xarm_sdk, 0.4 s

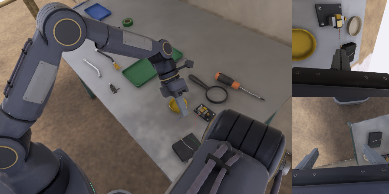R 445 -165 222, 0 0 -100, 0 100 0, 110. L 560 114 65, -4 -66 -75, -1 -75 66, 1. Camera 335 -218 681, 19 60 -78, 86 -48 -16
right.set_servo_cartesian([445.4, -165.2, 222.2, 180.0, -0.1, -180.0])
right.set_gripper_position(850)
left.set_servo_cartesian([559.7, 113.7, 64.6, 138.8, 1.2, -1.8])
left.set_gripper_position(7)

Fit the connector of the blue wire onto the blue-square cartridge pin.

left.set_servo_cartesian([577.4, 111.3, 43.1, 134.1, 1.4, 8.3])
left.set_gripper_position(0)
